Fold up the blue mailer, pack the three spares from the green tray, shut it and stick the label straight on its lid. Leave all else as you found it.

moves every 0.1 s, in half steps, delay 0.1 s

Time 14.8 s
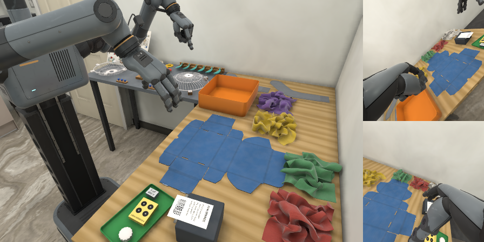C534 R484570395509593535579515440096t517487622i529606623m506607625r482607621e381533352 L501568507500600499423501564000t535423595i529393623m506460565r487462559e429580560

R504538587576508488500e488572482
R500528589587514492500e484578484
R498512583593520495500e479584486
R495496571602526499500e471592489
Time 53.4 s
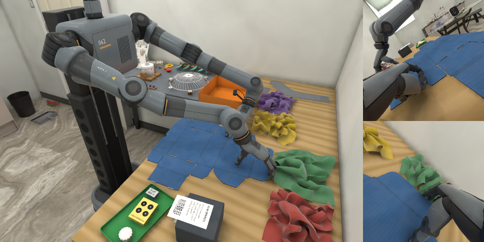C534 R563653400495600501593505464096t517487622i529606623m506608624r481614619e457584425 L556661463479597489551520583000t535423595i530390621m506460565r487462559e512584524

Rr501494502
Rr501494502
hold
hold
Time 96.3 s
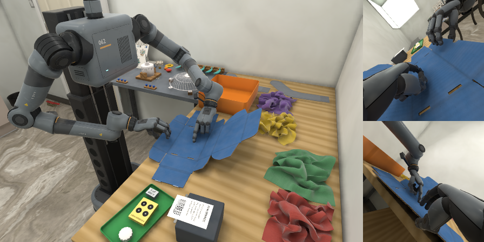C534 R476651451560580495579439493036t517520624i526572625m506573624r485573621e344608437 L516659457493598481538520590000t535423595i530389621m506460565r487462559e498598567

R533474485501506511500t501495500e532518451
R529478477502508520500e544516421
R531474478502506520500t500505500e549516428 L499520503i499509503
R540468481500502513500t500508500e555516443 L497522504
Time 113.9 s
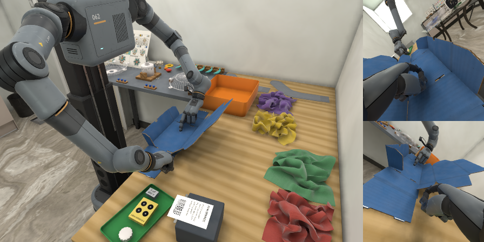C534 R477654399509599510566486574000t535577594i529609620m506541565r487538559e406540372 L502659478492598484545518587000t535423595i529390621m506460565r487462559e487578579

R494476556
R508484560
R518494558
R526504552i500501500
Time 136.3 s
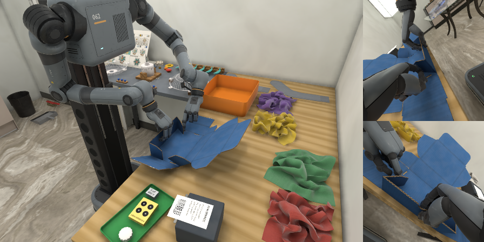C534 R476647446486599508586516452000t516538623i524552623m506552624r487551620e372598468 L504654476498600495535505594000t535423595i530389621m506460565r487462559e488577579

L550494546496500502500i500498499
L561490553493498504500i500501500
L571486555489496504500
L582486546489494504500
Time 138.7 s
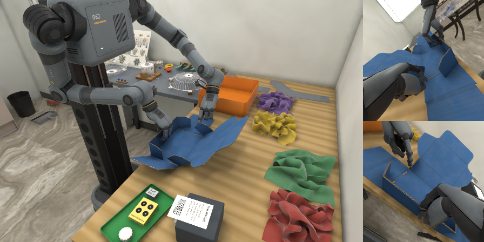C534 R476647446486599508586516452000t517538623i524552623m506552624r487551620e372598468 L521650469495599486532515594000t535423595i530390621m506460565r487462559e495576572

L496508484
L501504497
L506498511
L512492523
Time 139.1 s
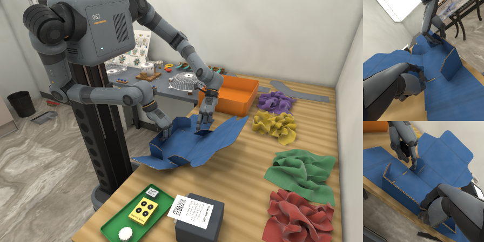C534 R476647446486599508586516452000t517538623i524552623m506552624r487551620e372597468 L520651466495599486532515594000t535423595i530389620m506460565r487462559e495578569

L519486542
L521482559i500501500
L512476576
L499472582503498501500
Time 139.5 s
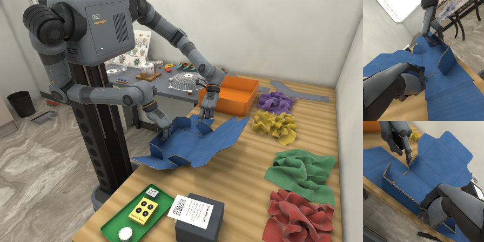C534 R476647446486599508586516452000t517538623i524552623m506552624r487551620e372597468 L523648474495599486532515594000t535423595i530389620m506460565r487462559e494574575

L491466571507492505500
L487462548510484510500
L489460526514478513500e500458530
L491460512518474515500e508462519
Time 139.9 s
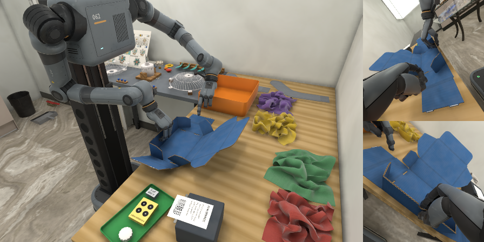C534 R476647446486599508586516452000t517538623i524552623m506552624r487551620e372597468 L522641489493599490525511596000t535423595i530390620m506460565r487462559e491566588

L492458507519472517500
R500512500 L491458509519472517500
L491456509519472517500
L492460507518474515500
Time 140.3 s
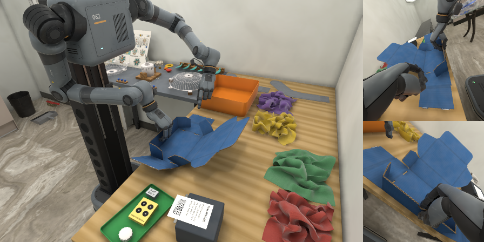C534 R476647446486599508586516452000t517538623i524552623m506552624r487551620e372597468 L519632492481598501505500600000t535423595i530390620m506460565r487462559e492558591

L496476502510482510500
R498510501
hold
hold
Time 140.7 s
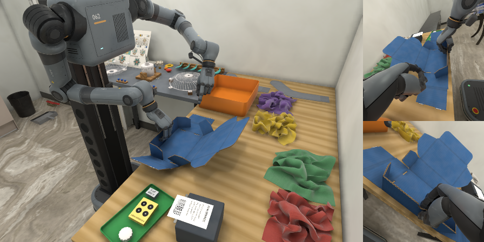C534 R476647446486599508586516452000t517538623i524552623m506552624r487551620e372597468 L517626494473596506492492599000t535423595i530390620m506460565r487462559e493554593

Lt500502503i500499500m500500501
Rt506532484m500490495r500497499 Lt499521520i501494497m500498514r500501506
Lt493563532i501487492m500479540r500494531
Lt485599515i502486490m500439548r497458554
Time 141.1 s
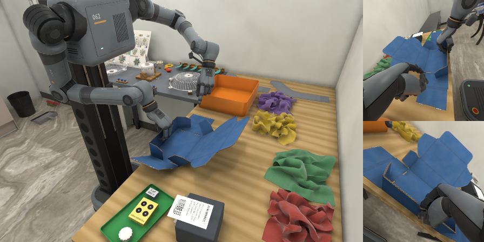C534 R476647446486599508586516452000t517538623i524552623m506552624r487552620e372597468 L518626494473596506492492599000t535432606i530387619m506460572r487463563e493554593

Lt484589497i502486489m500415529r493417542
Lt487560482r493414515
Lt493527484
Lt497514489m500486494
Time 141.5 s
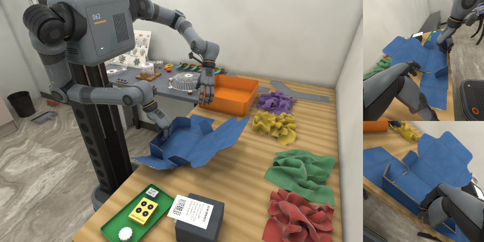C534 R476647446486599508586516452000t517538623i524552623m506552624r487552620e372597468 L518626494473596506492492599096t519528614i532371607m506378612r481383611e493554593

Lr499492495
Lt500502498m500496498
L500500500501494506500
L496498502501482515500
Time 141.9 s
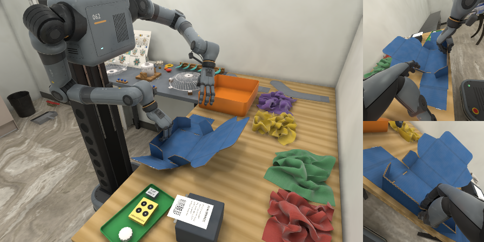C534 R476647446486599508586516452000t517538623i524552623m506552624r487552620e372597468 L517626494473596506492492599096t517537606i532370606m506369608r480370604e493554593

L496496500500474521500
L496496500501472522500
L494496501501472522500
L494498501501472522500
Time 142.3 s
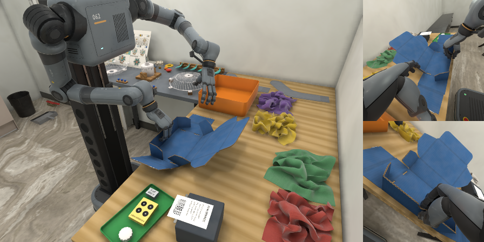C534 R476647446486599508586516452000t517538623i524552623m506552624r487552620e372597468 L516625494458591500475488596096t517537606i532370606m506369608r479369604e492554594

L494498501499472523500
L494498501499472523500
L494498501502472524500
L494498501502472524500
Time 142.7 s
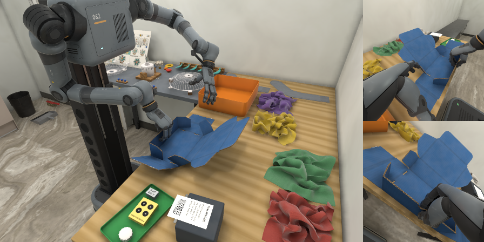C534 R476647446486599508586516452000t517538623i524552623m506552624r487552620e372597468 L514624494443582490458482589096t517537606i532370606m506369608r479369604e490554595

L497498499499472523500
L498500496498472522500
L505506488497472520500
L516512475496470518500
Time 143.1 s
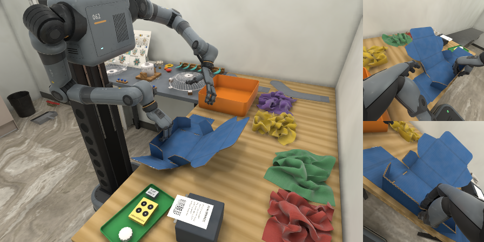C534 R476647446486599508586516452000t517538623i524552623m506552624r487552620e372597468 L513623493434571476444473578096t517537606i532370606m506369608r479369604e488553597

L527520462494470519500
L540524453493468515500
R499512503 L545528448492468514500
L544528447492468514500
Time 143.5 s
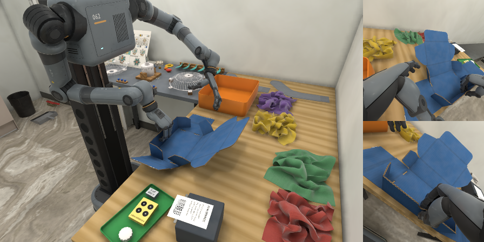C534 R476647446486599508586516452000t517538623i524552623m506552624r487552620e372597468 L519627484432560458431468565096t517537606i532370606m506369608r479369604e488561593

L542528447493468513500
L537532450493470513500
L526538456494478510500
L509546466497486504500
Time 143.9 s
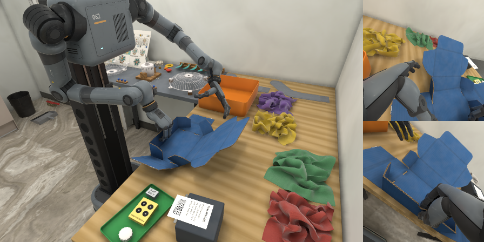C534 R476647446486599508586516452000t517538623i524552623m506552624r487552620e372597468 L527633472437550440422463551096t517537606i532370606m506369608r479369604e489570585

L494544469500492500500
R498510501 L481536469
L476524465
L472516461
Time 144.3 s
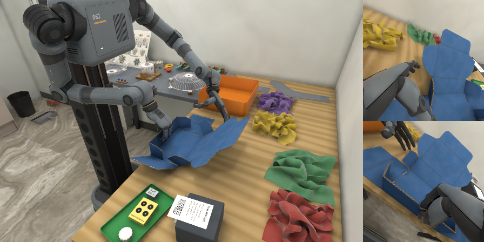C534 R476647446486599508586516452000t517538623i524552623m506552624r487552620e372597468 L525641465439549437421462547096t517537606i532370606m506369608r479369604e488577579

L469510464
L469504476e493510495
L467504486
L466502489
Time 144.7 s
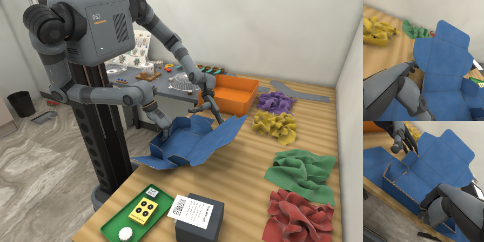C534 R476647446486599508586516452000t517538623i524552623m506552624r487552620e372597468 L518643459440549437420462547096t517537606i532370606m506369608r479369604e486581576

L464502492
L467502498
L467502502499500498500
L467502502498496496500i500501501
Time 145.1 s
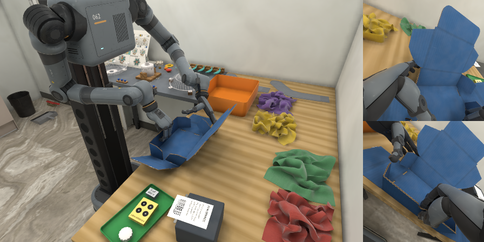C534 R476647446486599508586516452000t517538623i524552623m506552624r487551620e372597468 L511643458440549437420463547096t517537606i532370606m506369608r479369604e482583578

L468504504498492496500
L470506503498492496500
L471506502497492495500
L474506503497492495500i500503502
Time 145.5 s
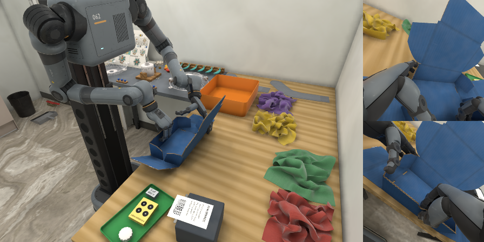C534 R476647446486599508586516452000t517538623i524552623m506552624r487551620e372597468 L505643459445550433416466543096t517537606i532369605m506369608r479369604e473586580

L474508503498494496500
L477508504498494496500
L479512503497496495500i499504503
L481514503497500490500
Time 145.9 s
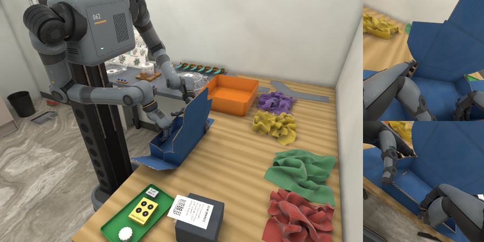C534 R476647446486599508586516452000t517538623i524552623m506552624r487551620e372597468 L501644460452550428412471538096t517537606i532368605m506367606r479368603e462590581

L484512504498502492500i499505503r500502502
Li499505504m500503502r500503502
Li499505504
Lm500504502r500504503
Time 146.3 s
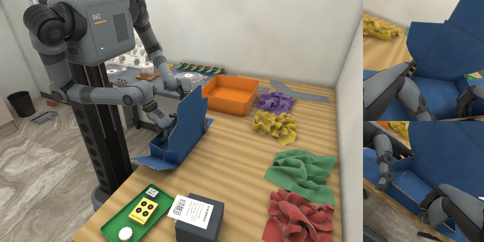C534 R476647446486599508586516452000t517538623i524552623m506552624r487552620e372597468 L500645460455552427411477539096t517537606i532369605m506367606r479367602e458591581

L492506498i499505504m500504502r500505503
hold
Rt505532484i499487494r500496498 Lm500504502
L492508498501500502500r501505503
L491508496500500500500i499505504m500504503r501506503
L492508498500502500500
L492508498500502500500r501506504
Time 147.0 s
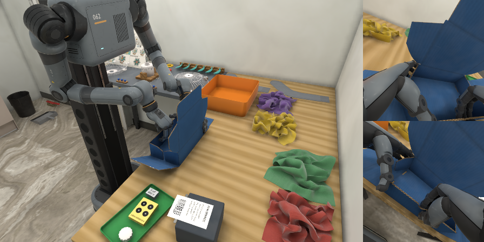C534 R476647446486599508586516452000t516538623i524552623m506552624r487552620e372597468 L500645460456552426410478538096t518537606i532370606m506368607r479368603e456591581

L491510496500502500500m500504502
L489510497500502500500t498500500
L489512497499504498500t497500500
Li499505502
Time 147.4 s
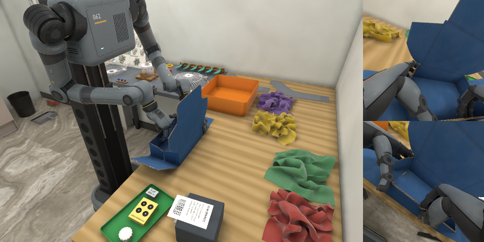C534 R476647446486599508586516452000t516538623i524552623m506552624r487552620e372597468 L500645460457552426410480538096t519537606i532370607m506369608r479369604e456592581

L489512497501502497500t495499499m500503501
L501500497500500500500t494500499i499504502
Lt493499499
L499504498i500501502m500502501r500503502
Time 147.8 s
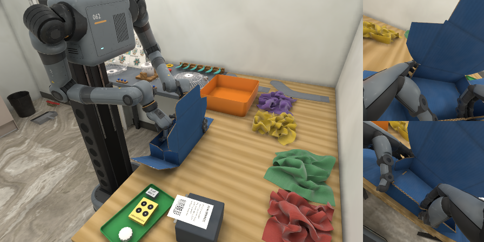C534 R476647446486599508586516452000t516538623i524552623m506552624r487552620e372597468 L500645460458552426410481538096t519537606i532373607m506370608r480370605e456592581

Li500501501m500501501
Li500500501
Lr500502501
L497508499m500501501r500501501
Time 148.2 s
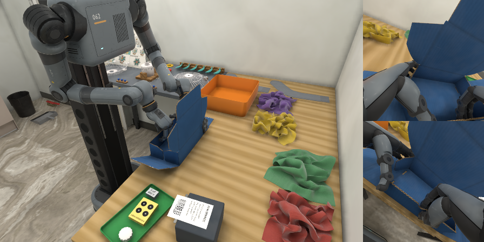C534 R476647446486599508586516452000t516538623i524552623m506552624r487552620e372597468 L500644460458551425410480538096t517537606i532371607m506370608r480371605e456592581

L497510499i500501501
hold
L497512499m500501500r500501500
Li500502501
Lr500500499
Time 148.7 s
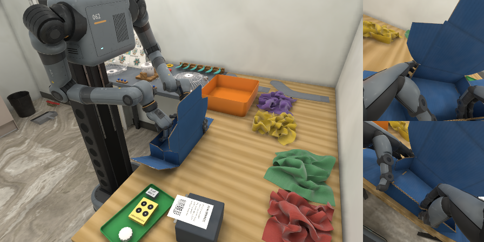C534 R476647446486599508586516452000t516538623i524552623m506552624r487552620e372597468 L500645460458551425410480538096t518537606i532370607m506370608r480371605e456592581

L498512501t495499500
Rt507531484 Li500501501m500500501
Lr500499500
Lt494499500
Li500502501m500501500
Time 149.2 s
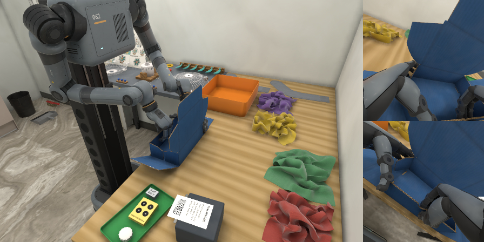C534 R476647446486599508586516452000t517538623i524552623m506552624r487552620e372597468 L500645460457551426410480538096t518537606i532370606m506369608r480370604e456591581

Rt503517493i500493497m500495497r500498499
Rt499500500i500499500m500499500r500499500
Rt500499500i500501500m500501500r500501500 Lt493499500
Rt500499500i500502500m500502500r500502500
Rt501499500i500503500m500503500r500503500
Rt501498500i500503500m500503500r500504500
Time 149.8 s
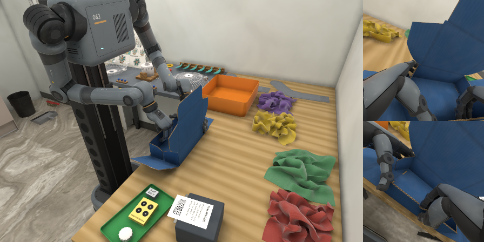C534 R476648446485599508586517452001t516535623i524553623m506553624r487553620e372597468 L500645460457551426410480538096t518537606i532370606m506369607r480369604e456591581

Rt501492500i501511501m500512500r499511500
Rt500488500i501515501m500514500r499511500 Lt493499500
Rt500491500i501512501m500513500r499510500
Ri501507501r499508501
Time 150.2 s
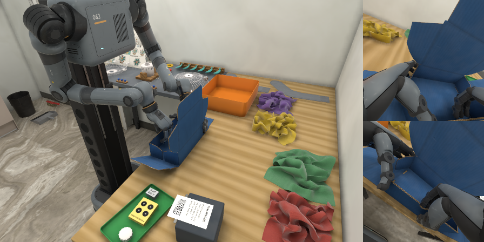C534 R475648446485599508586517451018t517529623i525563624m506563624r486562620e372597468 L500645460457551426410479538096t518537606i532370606m506369607r480369604e456591581

Lt492499499
hold
hold
Rt500499501
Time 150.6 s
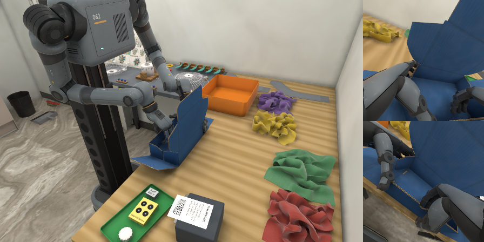C534 R476648446485599508586517451030t517524623i526570625m506570624r485570621e372597468 L500645460457551426410479538096t517537606i532370606m506369607r480369604e456591581

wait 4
R500500500
hold
hold
R500472500t500498500i500502500m500502500r500503500
R500442500t500493500i501508500m500508500r499508500e500504488 Lm500501501
R501432497497500499500t500487500i501513500m500513500r499512500e500506479
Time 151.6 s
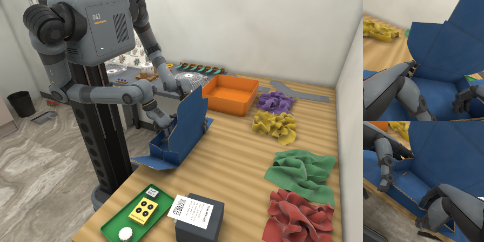C534 R475644446486599508586517451032t517522624i526571625m506571624r485571621e372597468 L500645460457551426410479538096t517537606i532370606m506369607r480369604e457591581

R499438494495498496500t500487500i501513500m500512500r499512500e496506475 Lt493498500
R494452485490496490500e476502468
R488468477481496483500e455496454
R485478472477494478500e440490440
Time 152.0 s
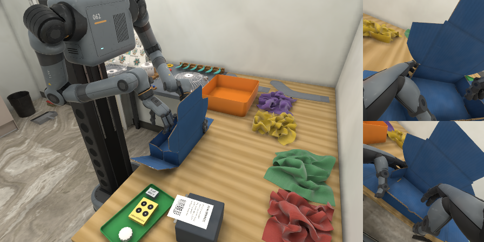C534 R474631444491600501587508452059t517509624i527584625m506584624r484584621e370598463 L500645460457551426410479538096t517537606i532370606m506369608r480369604e457591581

R483482468475494475500e436484432
R482484467475494475500e435476431
R483486468475494475500e439470435
R483486468473492476500 Li500501502
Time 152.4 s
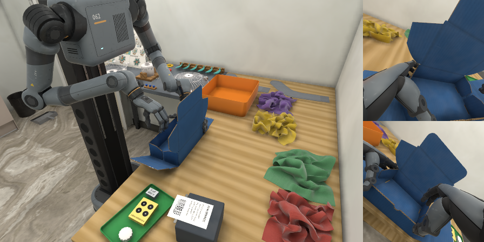C534 R471627437510598483589483457060t517508624i527585625m506584624r484584621e356595449 L500645460457551426410479538096t517537606i532370606m506369608r480369604e457591581

R481488469473492476500 Lm500501500
R483486468475494475500
R482486467475492475500
R483488468479490477500e454460500
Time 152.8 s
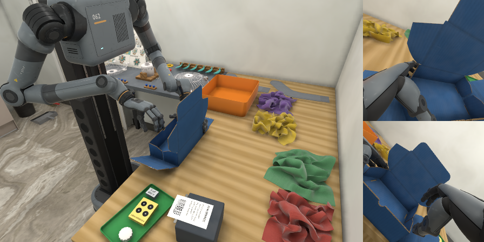C534 R468624429529589465585459467060t517508624i527585625m506584624r484584621e344587442 L500645460457551426410479538096t517537606i532369607m506369607r480369604e457591581

R483490468483488482500e462464505
R483492468490482485500e465462490
R484494470494478489500e471460459 Li500503501
R485496469500474496500e478454423
